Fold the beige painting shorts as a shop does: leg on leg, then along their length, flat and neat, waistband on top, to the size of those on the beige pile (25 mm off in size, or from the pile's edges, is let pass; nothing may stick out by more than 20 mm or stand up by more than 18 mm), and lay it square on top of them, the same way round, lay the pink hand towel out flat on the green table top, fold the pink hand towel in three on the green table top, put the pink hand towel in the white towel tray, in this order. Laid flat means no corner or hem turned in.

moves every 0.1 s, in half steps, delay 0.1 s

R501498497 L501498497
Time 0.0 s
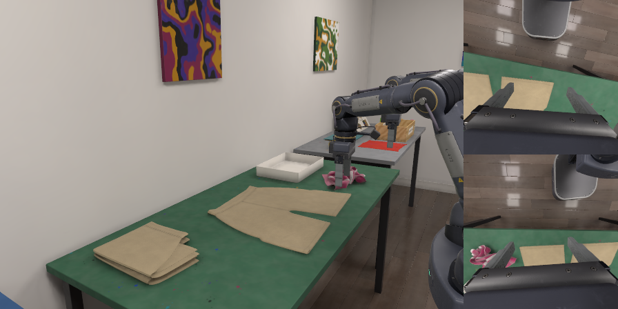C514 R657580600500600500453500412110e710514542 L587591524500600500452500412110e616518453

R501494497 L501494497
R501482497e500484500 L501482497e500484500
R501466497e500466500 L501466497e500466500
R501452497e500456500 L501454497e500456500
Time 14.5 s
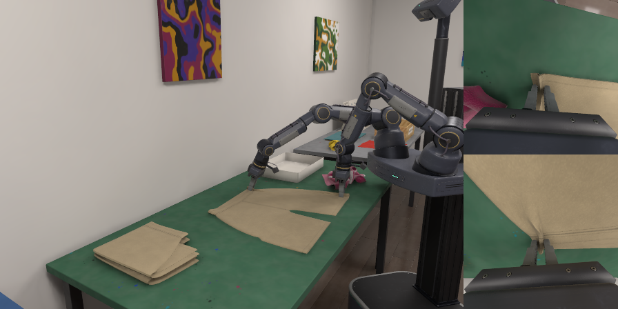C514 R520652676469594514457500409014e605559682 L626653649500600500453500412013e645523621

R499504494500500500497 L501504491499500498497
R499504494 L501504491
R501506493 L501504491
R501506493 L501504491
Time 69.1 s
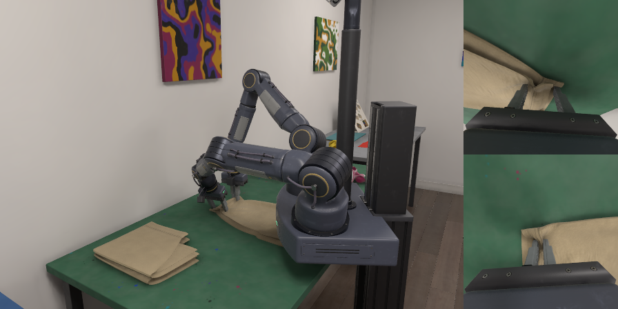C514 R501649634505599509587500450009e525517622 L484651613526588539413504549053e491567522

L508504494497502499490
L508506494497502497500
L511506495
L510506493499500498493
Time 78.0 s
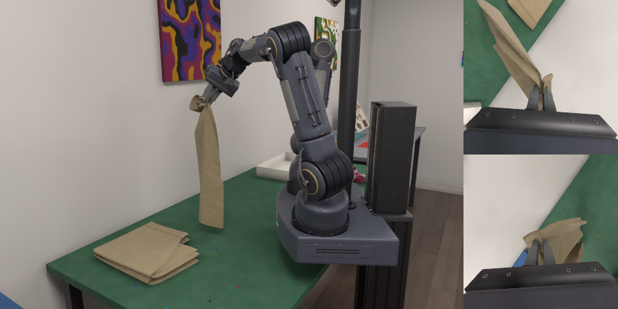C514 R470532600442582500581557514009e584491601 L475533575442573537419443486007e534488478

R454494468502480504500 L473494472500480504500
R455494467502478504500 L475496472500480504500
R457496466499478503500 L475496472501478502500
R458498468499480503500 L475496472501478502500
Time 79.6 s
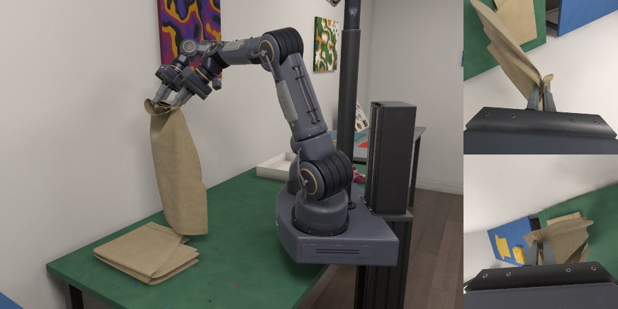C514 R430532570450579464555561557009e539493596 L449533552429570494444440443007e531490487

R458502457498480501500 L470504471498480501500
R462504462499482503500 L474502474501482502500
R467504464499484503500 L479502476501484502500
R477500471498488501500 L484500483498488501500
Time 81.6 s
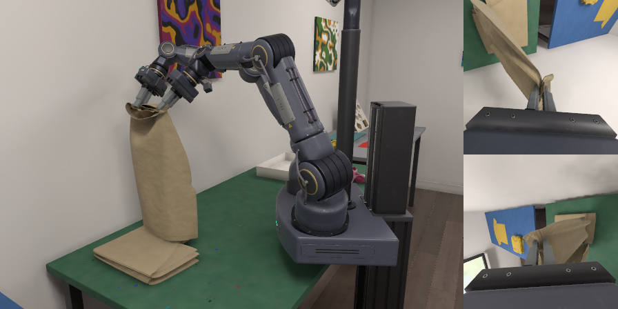C514 R417534558458578454542562566009e520502591 L440535544431569480457438434007e527493492

hold
hold
hold
hold
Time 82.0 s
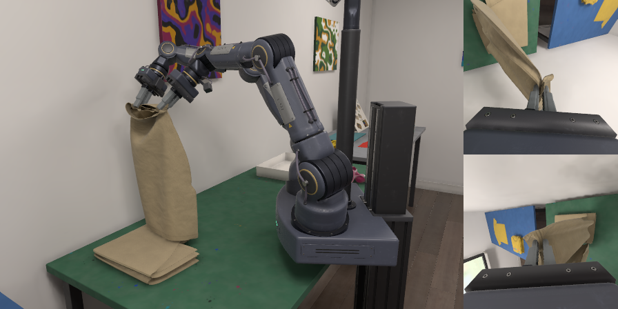C514 R417534558458578454542562566009e520502591 L440535544431569480457438434007e527493492

hold
hold
hold
hold
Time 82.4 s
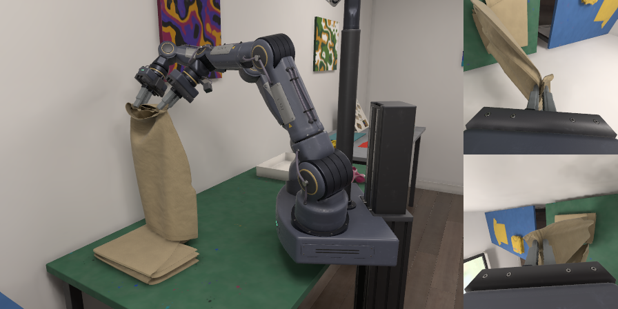C514 R417534558458578454542562566009e520502591 L440535544431569480457438434007e527493492

hold
hold
hold
hold
hold
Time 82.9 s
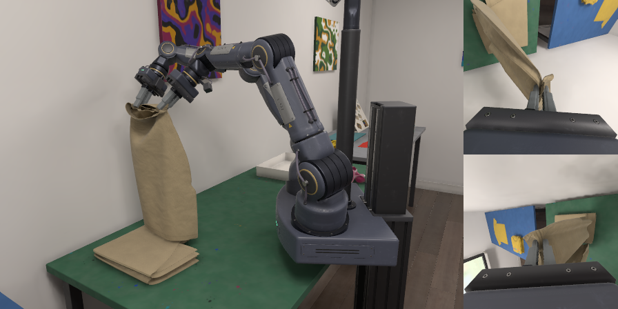C514 R417534558458578454542562566009e520502591 L440535544431569480457438434007e527493492

hold
hold
hold
hold
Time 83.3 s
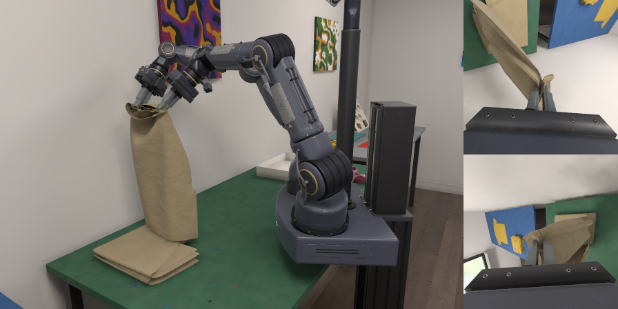C514 R417534558458578454542562566009e520502591 L440535544431569480457438434007e527493492

hold
R509498501502500499500 L509498501502500499500
R516496506504500498500 L516498506503502497500
R524496511507502495500 L524496511505502496500
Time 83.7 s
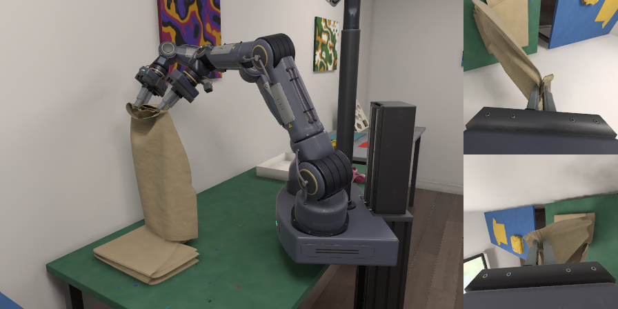C514 R418534559458579454543561567009e520502591 L441535545431570480457439433007e527493492

R533498516508504494500 L530496515507502495500
R539498520508504494500 L538498517508504494500
R545498524510504493500 L544498520510504493500
R544498522511504491500 L544498520510504493500
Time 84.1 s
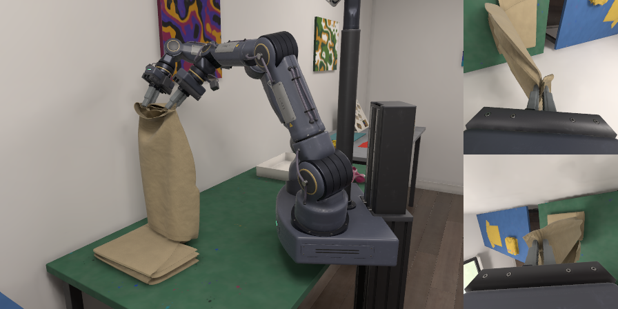C514 R425534563460583460547556569009e525499592 L447535548434574486453445431007e529492491

R544498522511504491500 L544498520512504493500
R544498522510504493500 L541498519512504493500
R545498524510504493500 L541498519509504492500
R544496522511504491500 L543498519509504492500
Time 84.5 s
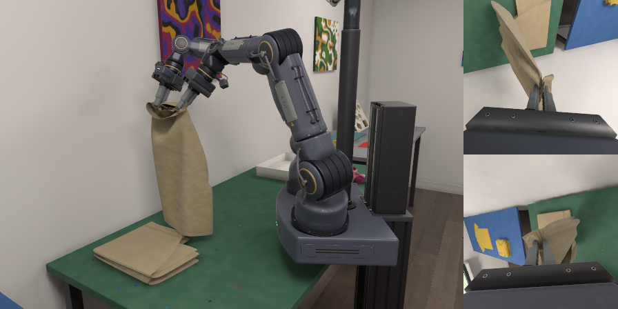C514 R434534569464588468552547571009e532495593 L456535553438578494448453429007e531490489

R545498520511504491500 L543498519512504493500
R545498520510504493500 L542498517510504493500
R546498522509504492500 L542498517509504492500
R546498522511504491500 L544498516511504491500
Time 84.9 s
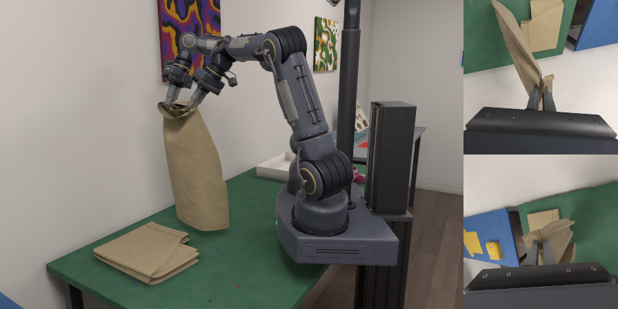C514 R444534574469592476557538573009e539493594 L465535558442582502443462427007e533489487

R545500520513504490500 L544500516511506491500
R553502523513506490500 L548502516513506490500
R557504526512508488500 L552504519512506488500
R557508526512508488500 L552508519512508488500
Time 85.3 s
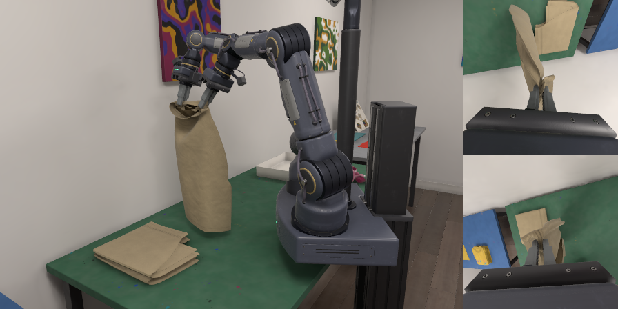C514 R454535579475596486562527574009e545491595 L474535562448585512438472427007e535488484

R553510523512506488500 L548512516512508488500
R544512516512506488500 L538512512512506488500
R533514512513506490500 L530514509512506488500
R518520506509506492500 L518520506511506491500
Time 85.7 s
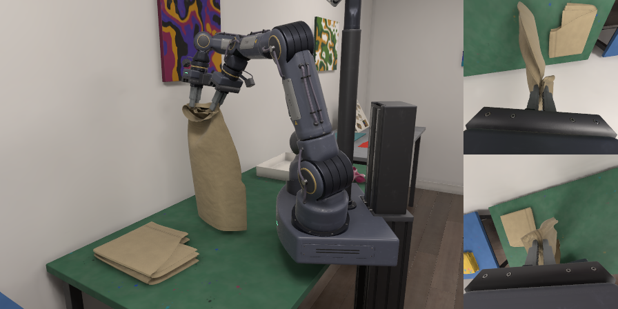C514 R463537584482598495567516573009e551489596 L483538566456587520433483428007e536487480

R503526501506502493500 L503526501507502495500
R488538498505500496500 L488536498503500497500
R480546498 L480546500503498497500
R477544497500498500500 L478544499502498499500
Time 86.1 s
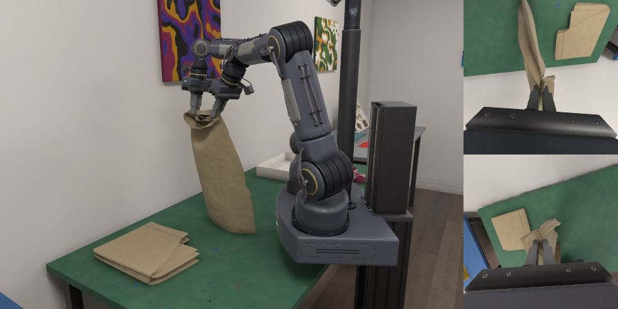C514 R464543585487599501569509572008e549490595 L483544567460588526431490429007e535488478

R474538496500496500500 L477538497500496500500
R472532495499494503500e471506488 L474532496499496503500
R466530493499494503500 L470532496499496503500
R464528492499494503500 L468528496498494501500
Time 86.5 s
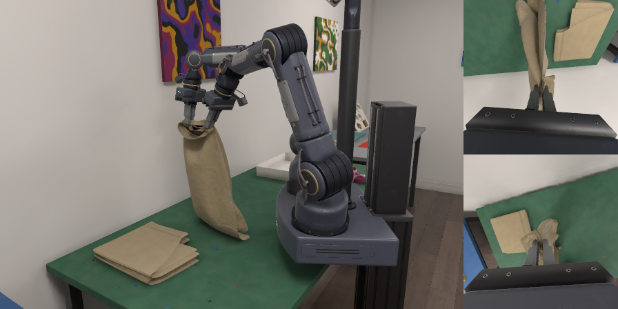C514 R457553585487599500567509574008e544491594 L477554567459588525433490427007e532489481

R462528492497496503500 L465528495498494501500
R461526491497496503500 L465526495499494503500
R462524488499494503500 L465526493499494503500
R461526486499494503500 L466524491499496503500
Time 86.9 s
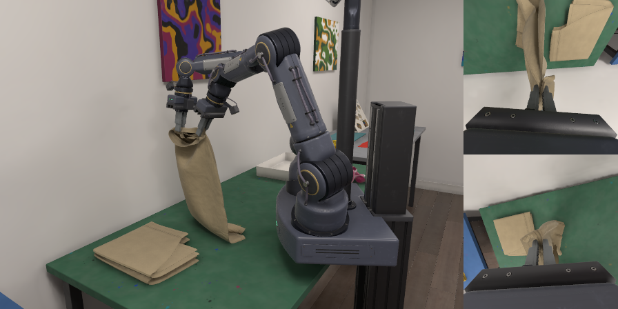C514 R448560583485599498564511576008e536493592 L469560566457588522436488424007e529491485

R463526485499496503500 L467526488499496503500
R467526484497496503500 L470528487499494503500
R469526483497496503500 L472528486498494501500
R472528481497496503500 L476528484496496502500
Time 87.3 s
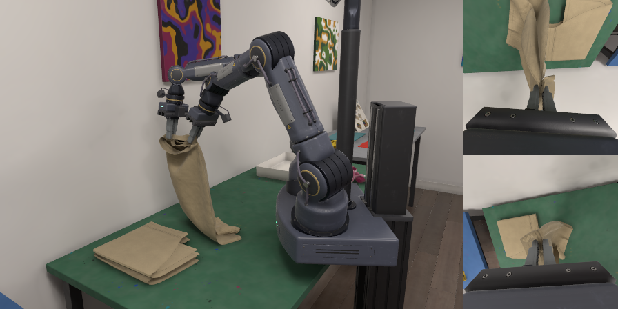C514 R440566580484599496561513578008e528497591 L461567564455587519439486422007e526492487

R472530480495496504500 L475528482495496504500
R473528479495496504500 L476528480495496504500e482510508
R473528477495496504500 L476530480495496504500
R472530475495496504500 L474530481495496504500
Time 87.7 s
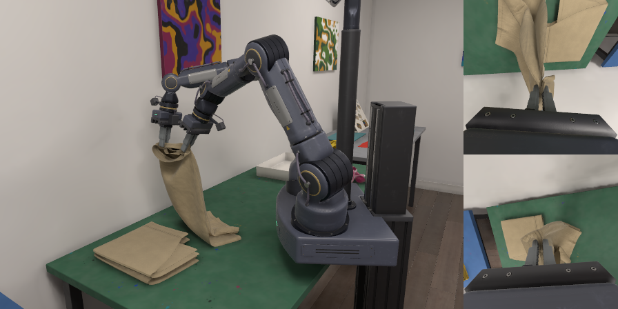C514 R433573576482598492558517580008e522501590 L455574560453587515442482421007e523494489

R475530476495496504500 L475530478495496504500
R476530475495496504500 L477530477497496503500
R475530472495496504500 L476530473497496503500
R475530472495498504500 L477530473495496504500
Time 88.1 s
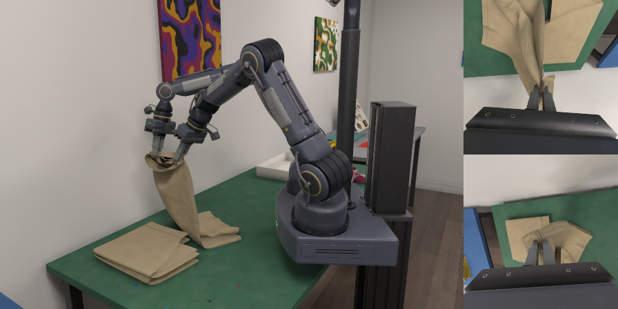C514 R427580571480597488555521581008e516505589 L449581556451586511445478420007e520496491

R477530471495498504500 L479530472495496504500
R479526472495496504500 L481526476495498504500
R483522475 L486522478496498502500
R489516481497498503500 L490518482496498502500
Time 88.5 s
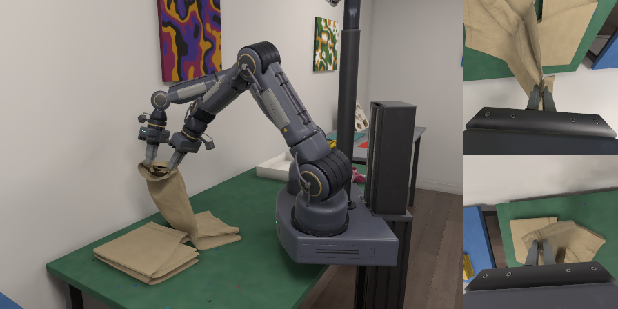C514 R422587565478596484552525581008e510509587 L444587550448585506447474419007e518498493

R494512485 L494512485
R499504492 L499504492
hold
hold
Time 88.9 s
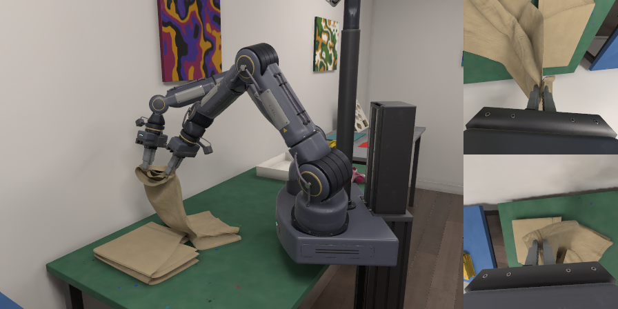C514 R420589562477596483552527581008e508511586 L443590548448585505448473419007e517499494

hold
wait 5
R499502494498500501500 L500502496499498503500
R495508489496500502500 L496508491
R491516484495500504500 L491516484496500502500
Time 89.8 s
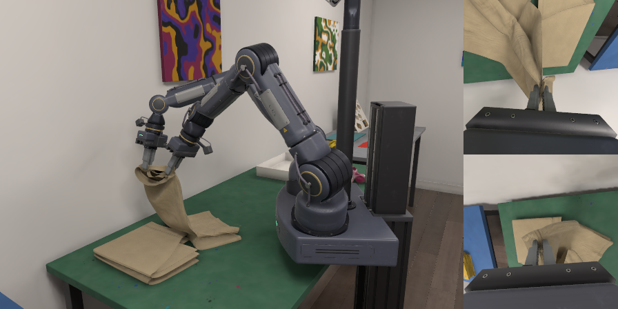C514 R420589562477596483552527581009e508511586 L443590548447585505448472419007e517499494

R487522480495500504500 L487522475494500502500
R484526474493500505500 L486526471493500505500
R482528468492500506500 L483528470492500506500
R482530468492500506500 L482530468492500506500
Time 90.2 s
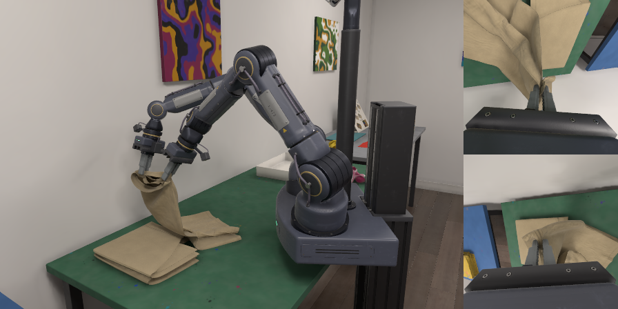C514 R417594558474594479551532580009e505514586 L440595543445584502449468420007e516500495

R482530468492500506500 L481530467492500506500
R482530468492500506500 L481530467492498506500
R481530467492500506500 L482530468493498505500
R480528467492500506500 L482530468493500505500
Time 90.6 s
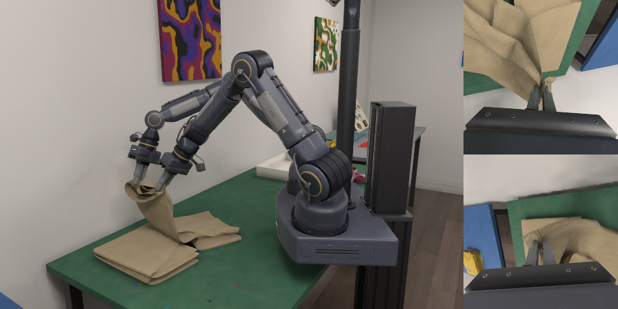C514 R413601551471592473549539578009e501519585 L435602537442581496451461422007e514503499

R481528467492500506500 L481528467492500506500
R482528468492500506500 L481528467492500508500
R480528469493500505500 L481528467492500508500
R480530469493500505500 L481530467492500506500
